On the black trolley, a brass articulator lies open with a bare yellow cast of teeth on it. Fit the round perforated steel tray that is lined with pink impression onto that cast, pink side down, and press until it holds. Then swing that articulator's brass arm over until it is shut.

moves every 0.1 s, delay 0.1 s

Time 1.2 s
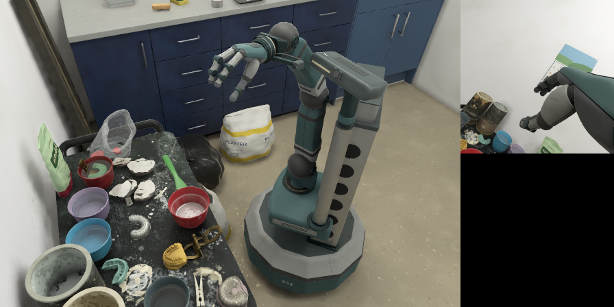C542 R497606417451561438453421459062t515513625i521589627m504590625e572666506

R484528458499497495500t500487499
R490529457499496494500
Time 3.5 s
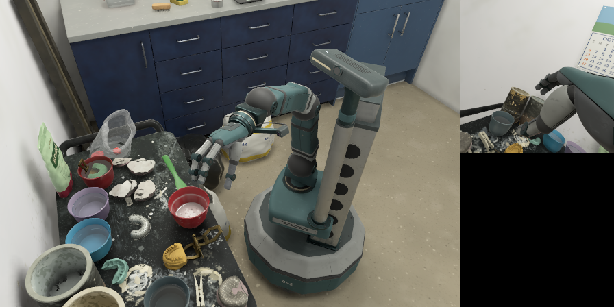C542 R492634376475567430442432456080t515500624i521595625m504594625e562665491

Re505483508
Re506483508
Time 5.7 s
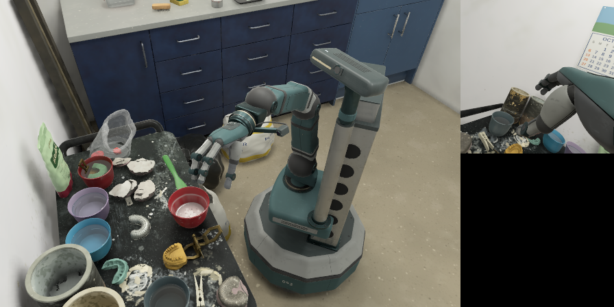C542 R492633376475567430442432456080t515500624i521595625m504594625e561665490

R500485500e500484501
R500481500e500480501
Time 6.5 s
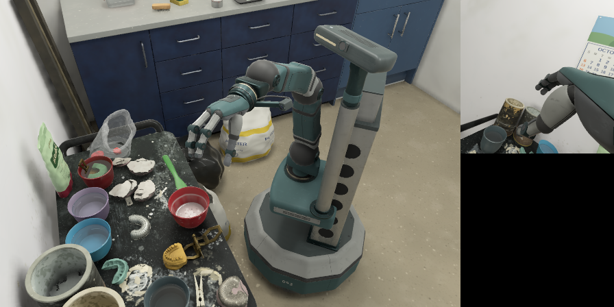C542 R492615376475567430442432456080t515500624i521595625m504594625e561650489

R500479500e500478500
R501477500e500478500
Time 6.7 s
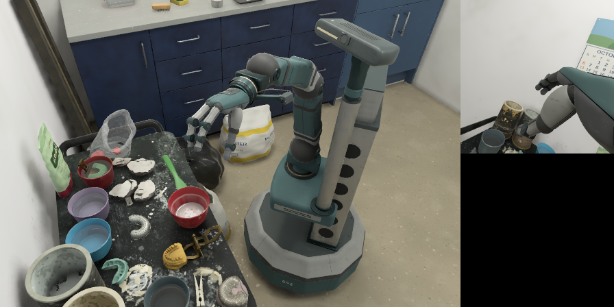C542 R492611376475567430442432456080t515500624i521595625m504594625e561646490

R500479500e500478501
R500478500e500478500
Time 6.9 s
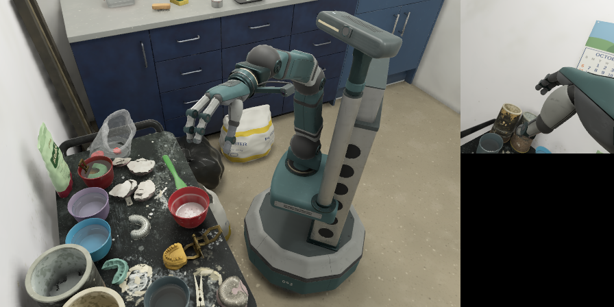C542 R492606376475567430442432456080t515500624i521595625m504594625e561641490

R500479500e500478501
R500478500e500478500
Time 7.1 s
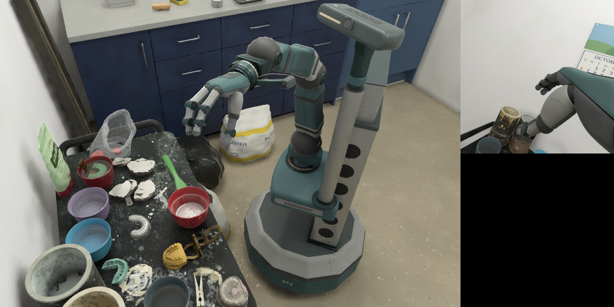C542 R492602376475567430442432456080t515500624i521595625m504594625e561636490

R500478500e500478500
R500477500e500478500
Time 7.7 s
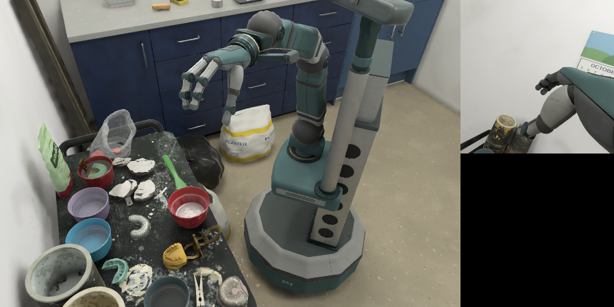C542 R492589376475567430442432456080t515500624i521595625m504594625e561623489

R501477501e500478500
R500478501e500479500
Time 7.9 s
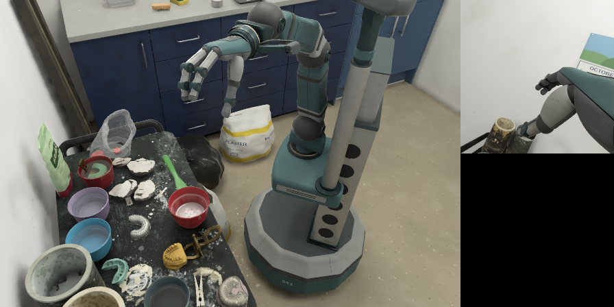C542 R492583376475567430442432456080t515500624i521595625m504594625e561618489

R500480500e501479501
R500478500e500479500
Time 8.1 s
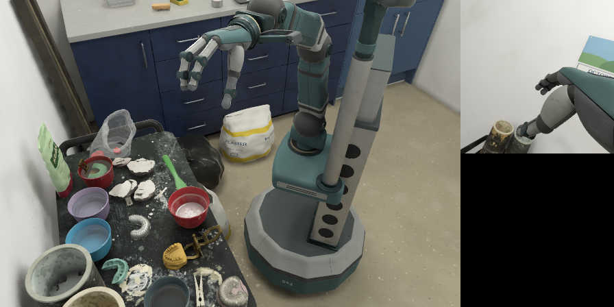C542 R492580376475567430442432456080t515500624i521595625m504594625e561614490

R501478500e500478500
R500479500e500478500
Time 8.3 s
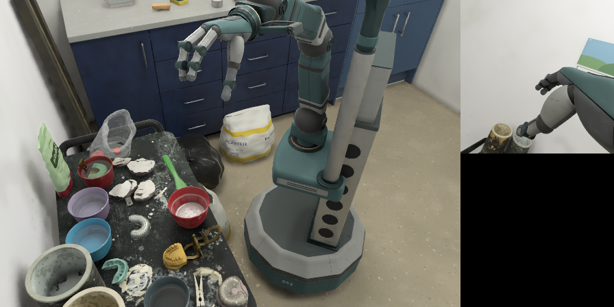C542 R492574376475567430442432456080t515500624i521595625m504594625e561609490

R500479500e500478500
R500478500e500478500
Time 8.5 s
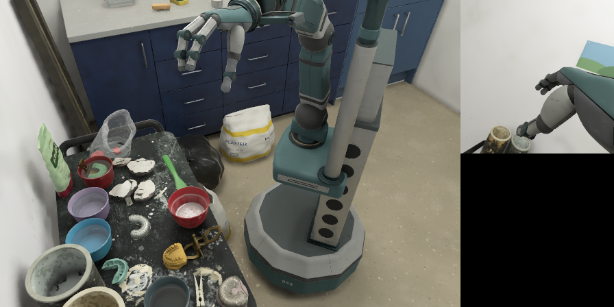C542 R492570376475567430442432456080t515500624i521595625m504594625e561605490

R500478500e500478501
R500478500e500478501
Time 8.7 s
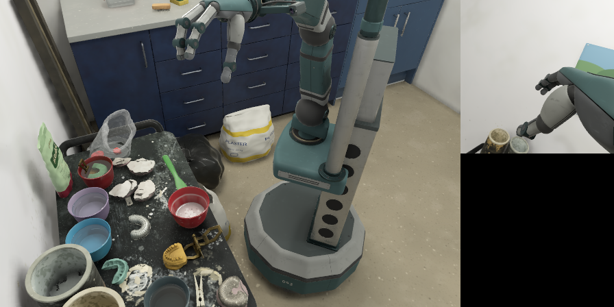C542 R492566376475567430442432456080t515500624i521595625m504594625e561600490

R500479501e501478501
R500480501e501478502
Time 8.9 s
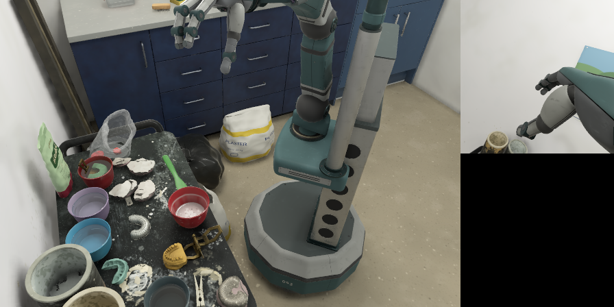C542 R492562376475567430442432456080t515500624i521595625m504594625e561595490

R500483500e502477503
R500487500e502482503
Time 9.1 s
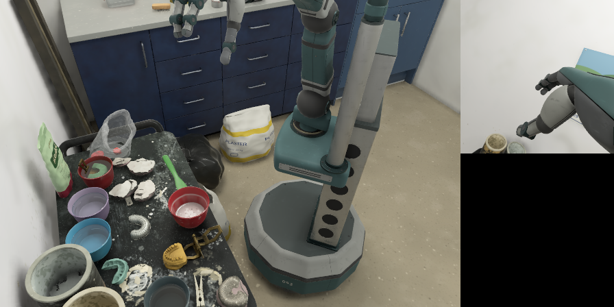C542 R492557376475567430442432456080t515500624i521595625m504594625e561591490

R501492500e501490502
R500496500e500497500
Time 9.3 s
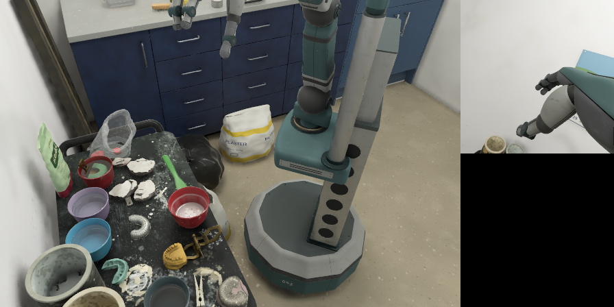C542 R492555376475567430442432456080t515500624i521595625m504594625e562587491

R500498500
hold
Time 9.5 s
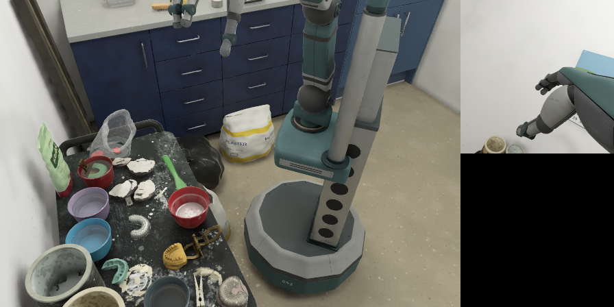C542 R492555376475567430442432456080t515500624i521595625m504594625e562586491

hold
R501511496502499498500
R502524490504499496500
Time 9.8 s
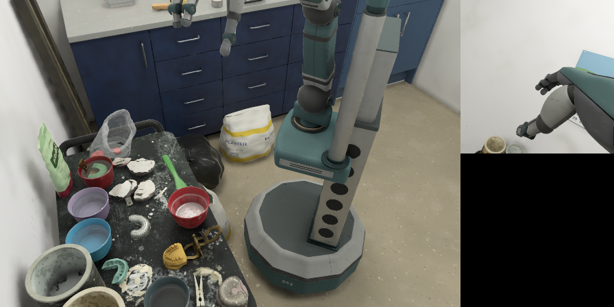C542 R492555376475567430442432455080t515500624i521595625m504594625e562586491

R502537485505498494500
R503544482507498493500
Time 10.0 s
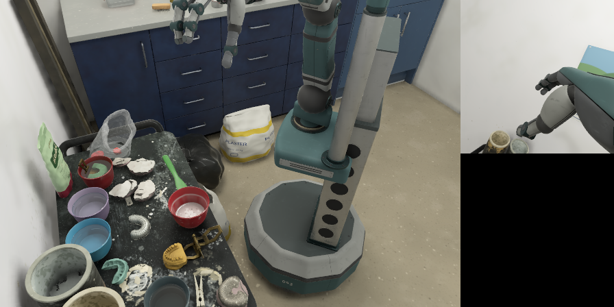C542 R493561373478570433440436453080t515500624i521595625m504594625e562586490

R504548481508498493500
R504549480508498493500
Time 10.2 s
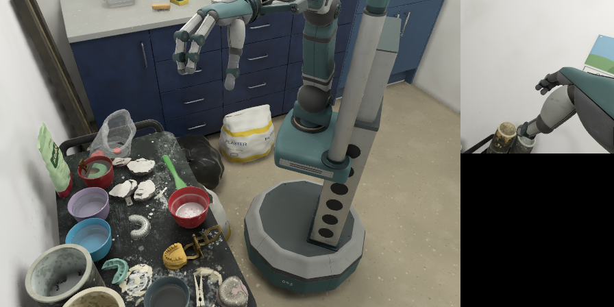C542 R494571370482575436438441449080t515500624i521595625m504594625e561586489

R504549481507498493500
R504548481507498493500
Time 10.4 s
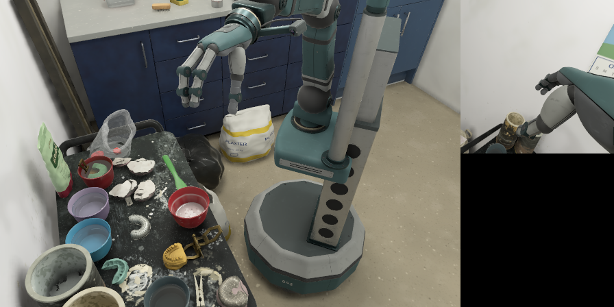C542 R495581366487579440436447445080t515500624i521595625m504594625e561587487

R504550480508498493500
R503549480508499493500
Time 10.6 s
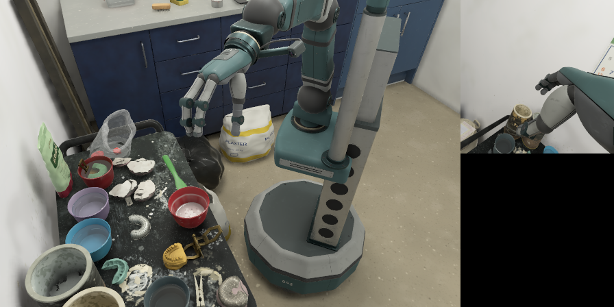C542 R496592362491582444434453441080t515500624i521595625m504594625e560587485

R503549481508499493500
R504548481508499493500
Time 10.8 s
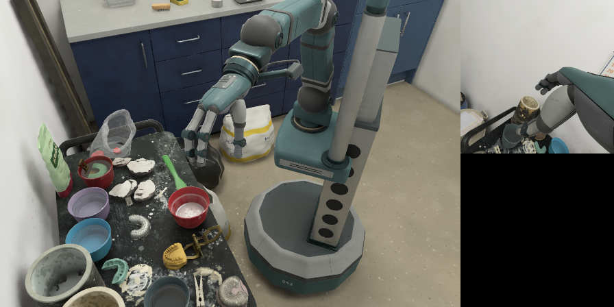C542 R496602358496586449432460438080t515500624i521595625m504594625e558589481

R504549480508499493500
R504549480508499494500
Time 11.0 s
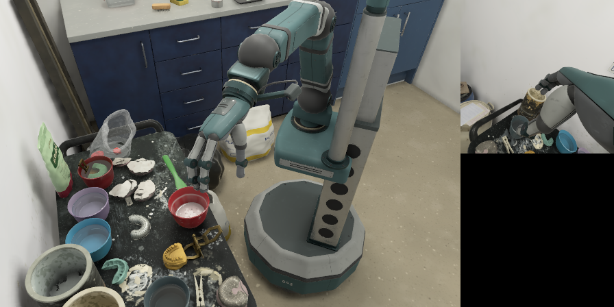C542 R497613354501589454431467435080t515500624i521595625m504594625e556590477

R504549480508499494500
R504549480508499494500
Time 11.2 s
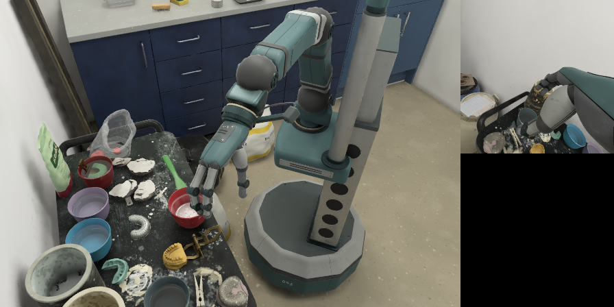C542 R498623351505591460430474433080t515500624i521595625m504594625e554593473

R503549480509499494500
R503549481508499494500
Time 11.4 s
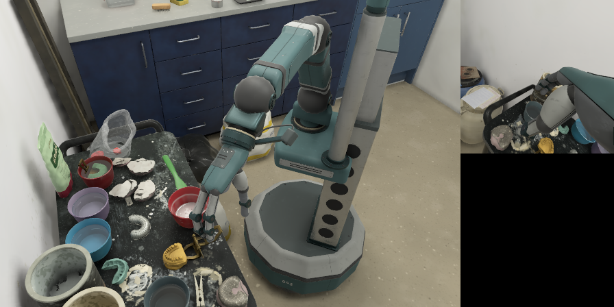C542 R499634347509593465430482431080t515500624i521595625m504594625e552596467

R503550483507500495500
R503550485506500495500
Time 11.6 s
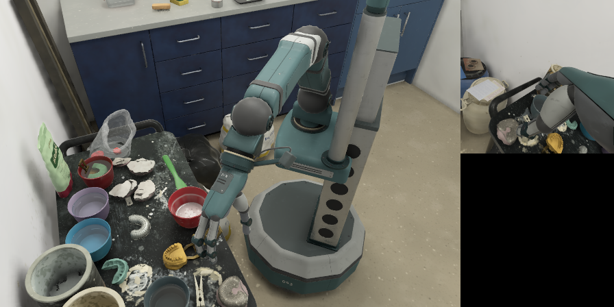C542 R500644343513595471429489430080t515500624i521595625m504594625e550600462

R502549490504500497500
R502547494503500498500
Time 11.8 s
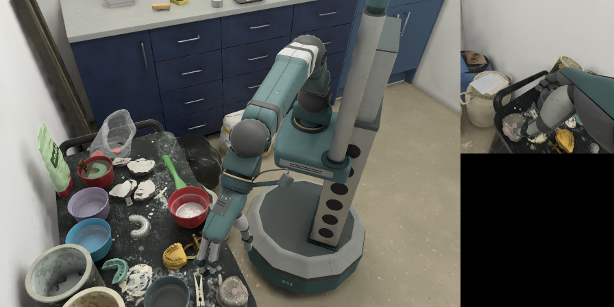C542 R501655340517595475429494430080t515500624i521595625m504594625e549604457

R501536498
R500525499
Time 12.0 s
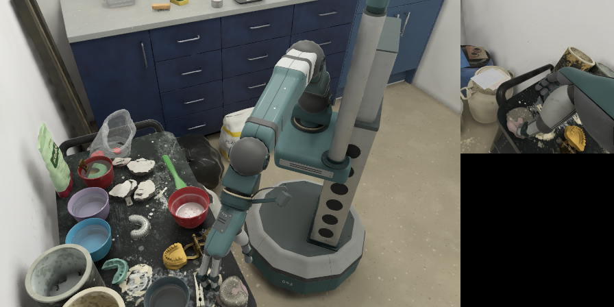C542 R501662339517596477429496430080t515500624i521595625m504594625e548606454

R500513500
hold
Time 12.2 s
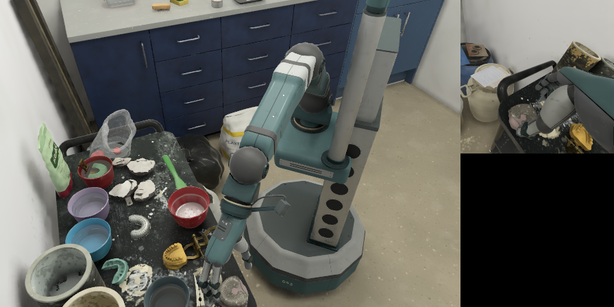C542 R501668339518596477429496430080t515500624i521595625m504594625e547607453

hold
hold
hold
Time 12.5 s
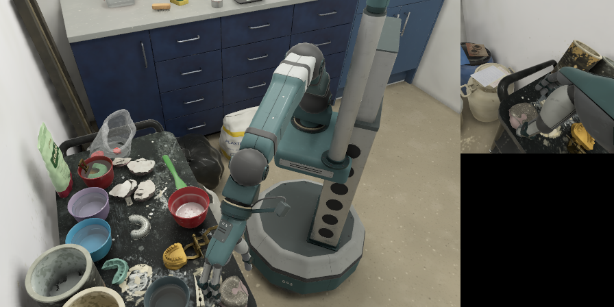C542 R501669339518596477429496430080t515500624i521595625m504594625e547607453

hold
R500509501
R500519501t500506500i500494500m500495500
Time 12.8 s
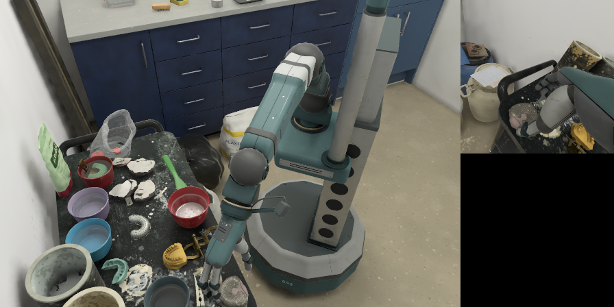C542 R501669339518596477429496430080t515500624i521595625m504594625e547607453

R499523500
R500521500t500502500i500499500m500499500
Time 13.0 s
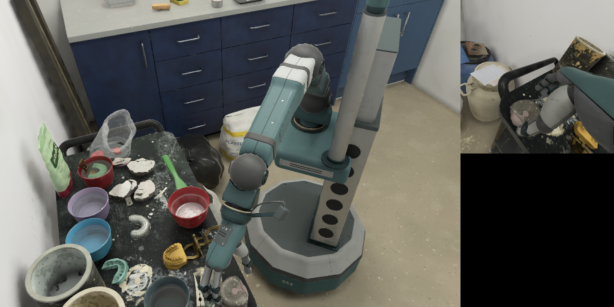C542 R501674339518596477429496430075t515502624i521592625m504592625e547608453

R500518500t500509500i500495500m500497500
R500514500t500501500i500499500m500498500
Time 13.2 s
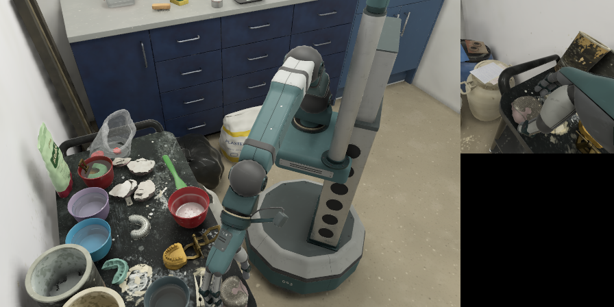C542 R501677339518596477429496430071t515504624i521590625m504590625e547609452

R500508500i500498500
hold
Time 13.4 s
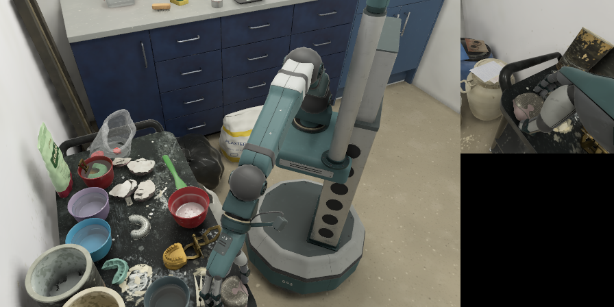C542 R501681339518596477429496430066t515508624i521588625m504589625e546609451

hold
Rt500506500i500495500m500495500
hold
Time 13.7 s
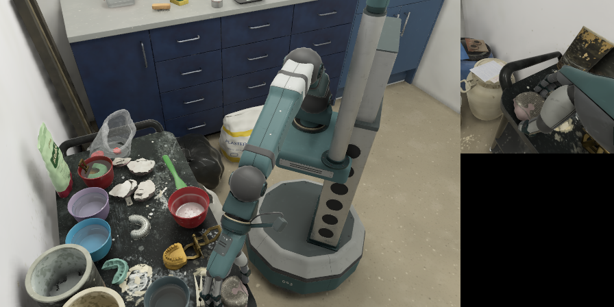C542 R501681339518596477429496430067t515506624i521588625m504588625e546610451

Ri500495500m500495500
Rt500500501i500495500m500495500
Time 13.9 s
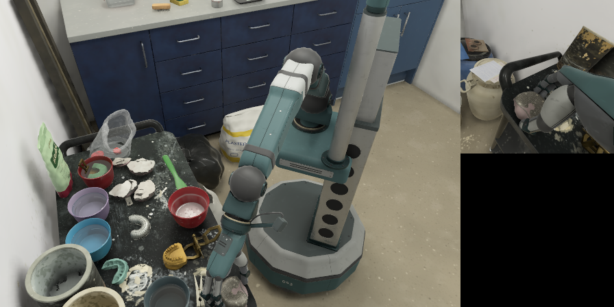C542 R501681339518596477429496430060t515510624i521584625m504585625e546610451

Ri500495500m500501500
Rt500505500i500498500m500499500
Rt501517498i500493499m500497499
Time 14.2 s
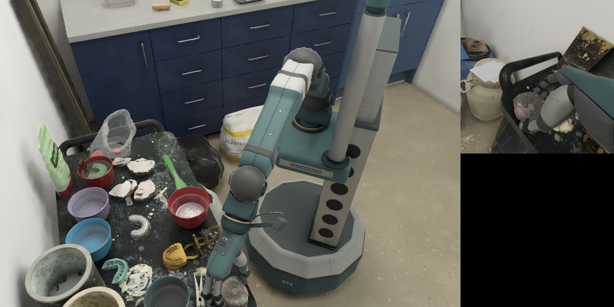C542 R501681339518596477429496430059t515509625i521582625m504583625e546610451

Rt502527496i499487499m500492499
Rt502527495i499484498m500491499
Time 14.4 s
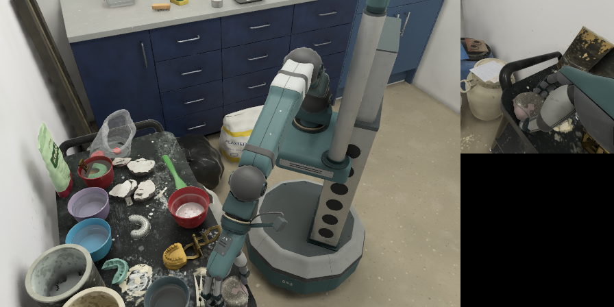C542 R501681339518596477429496430057t515511625i521582625m504584625e546610451

Rt502527495i499481498m500489499
Rm500489498
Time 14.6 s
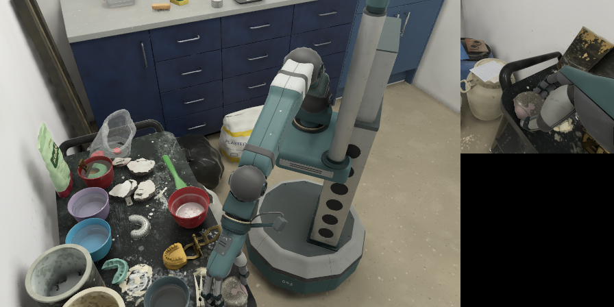C542 R501681339518596477429496430055t515513624i521582625m504583625e546609451

Ri500481497
Rt502527495
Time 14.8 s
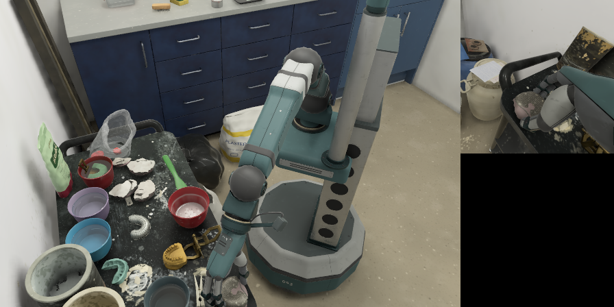C542 R501681339517596477429496430054t515513624i521581626m504583625e546609451

R500500500500499501500
R500500500503495504500
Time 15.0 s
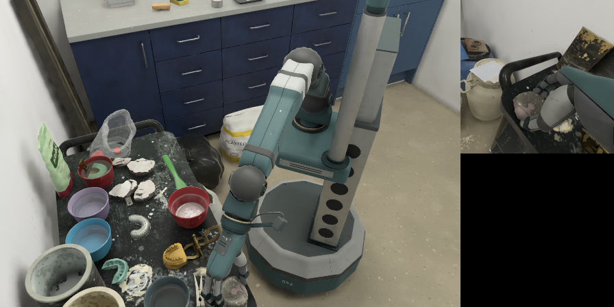C542 R501681339517596477429496430054t515512624i521581626m504583625e546609451

R501500499506490506500
R502500498507487508500
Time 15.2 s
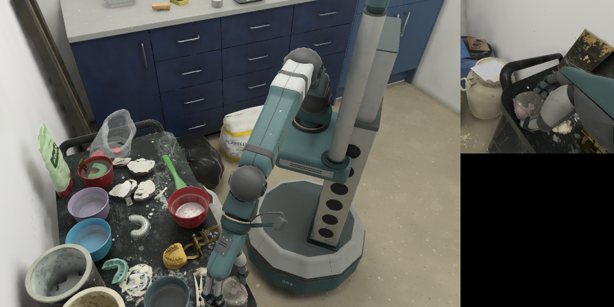C542 R501681339515597480433495426054t515512625i522581625m504582625e546610451

R502500498507486509500
R501501499507485510500
